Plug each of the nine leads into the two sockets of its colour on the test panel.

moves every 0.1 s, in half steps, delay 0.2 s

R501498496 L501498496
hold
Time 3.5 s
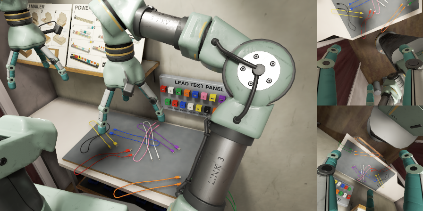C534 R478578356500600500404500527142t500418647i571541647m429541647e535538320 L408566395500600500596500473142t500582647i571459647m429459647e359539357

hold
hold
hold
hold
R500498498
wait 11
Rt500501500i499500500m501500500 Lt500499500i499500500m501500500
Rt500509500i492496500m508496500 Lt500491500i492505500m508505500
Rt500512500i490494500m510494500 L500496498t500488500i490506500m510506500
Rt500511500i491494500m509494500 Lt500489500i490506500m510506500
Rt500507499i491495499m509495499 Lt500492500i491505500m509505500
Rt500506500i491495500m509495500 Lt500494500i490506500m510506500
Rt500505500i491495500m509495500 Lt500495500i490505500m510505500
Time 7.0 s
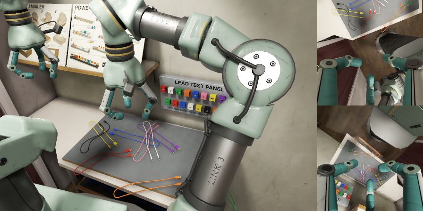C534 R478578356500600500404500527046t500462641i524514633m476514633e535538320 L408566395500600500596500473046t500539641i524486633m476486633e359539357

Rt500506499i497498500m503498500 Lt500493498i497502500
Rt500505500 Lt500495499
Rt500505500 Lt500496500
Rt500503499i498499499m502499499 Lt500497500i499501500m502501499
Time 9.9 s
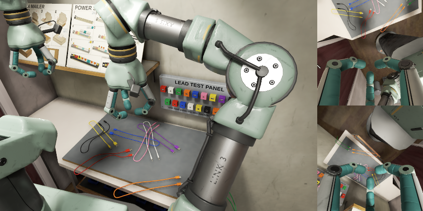C534 R478580358496600500401496516024t500480632i517510632m483510632e537539321 L408566395500600500596500473023t500520633i517490633m483490632e359539356

R491544539510438527500e538546529
R489548540513432532500e544552531
R486552544519428535500e548558532
R483554545524424540500e552566531
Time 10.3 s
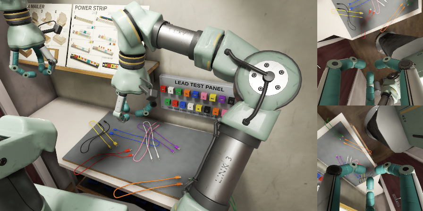C534 R477585363485599500402485491024t500480632i517510632m483510632e542544325 L408566395500600500596500473023t500520633i517490633m483490632e359539356

R479556545531422544500e554574531
R476556544536422549500e557580528
R473554545544424551500e558586526
R473552545551430555500e557590521
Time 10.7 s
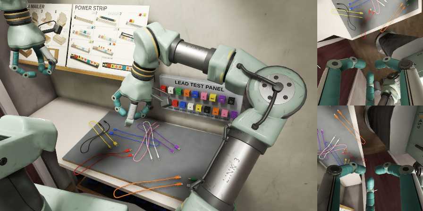C534 R473594371465594500419469451024t500480632i517510632m483510632e550554329 L408566395500600500596500473023t500520633i517490633m483490632e359539356

R475548546559436557500e558596515
R477544546567442557500e557600511
R483540547573450556500e554604506
R491536549580462553500e554606498
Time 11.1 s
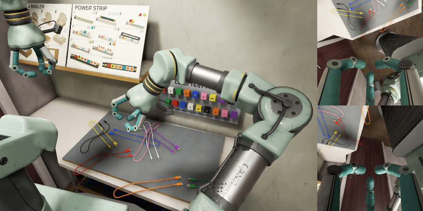C534 R468603379435576503460470413024t500480632i517510632m483510632e559567333 L408566395500600500596500473023t500520633i517490633m483490632e359539356

R500536551583474550500e551608491
R511534552586486545500e549608485
R520536554588498537500e544604479
R533538553590510529500e542600471
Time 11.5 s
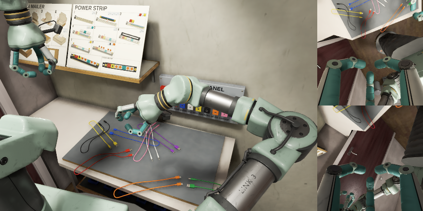C534 R465608387416553512484497401024t500480632i517510632m483510632e567583333 L408566395500600500596500473023t500520633i517490633m483490632e359539356

R545542554588520520500e536598467
R558546550584528511500e536594459
R569552549580536502500e531592456
R578558543574542492500
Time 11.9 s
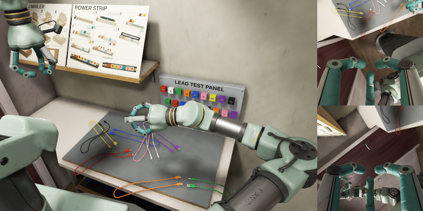C534 R469614396409526532480540411024t500480632i517510632m483510632e574599329 L408566395500600500596500473023t500520633i517490633m483490632e359539356

R584564536566548482500
R590568529557550474500e522566448
R590570519550550469500e518558449
R591574513542550462500e516554450
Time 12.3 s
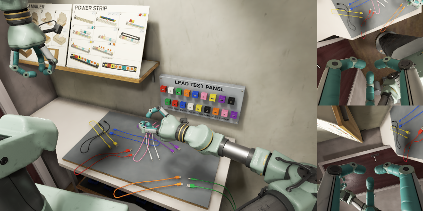C534 R483624405421507561464575445024t500480632i517510632m483510632e579613321 L409566395500600500596500473023t500520633i517490633m483490632e359539356

R589574504535548457500e513546452
R587572497527546455500e510540455
R582568492521542455500e508536459
R575562487516536457500e508532459
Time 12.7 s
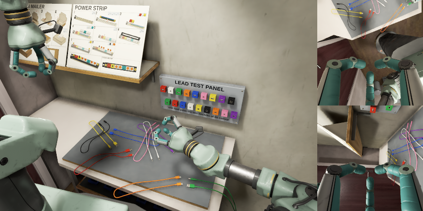C534 R499636408441504581470592473024t500480632i517510632m483510632e582621313 L409566395500600500596500473023t500520633i517490633m483490632e359539356

R567556485511532460500e506526464
R557550482507526463500e505518470
R547542482505522468500e503514476
R539534484502518474500e503512480
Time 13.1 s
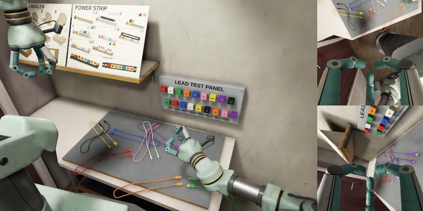C534 R511646407460508591488598486024t500480632i517510632m483510632e584627306 L409566395500600500596500473023t500520633i517490633m483490632e359539356

R528524486501512480500
R519514490501508486500
hold
hold
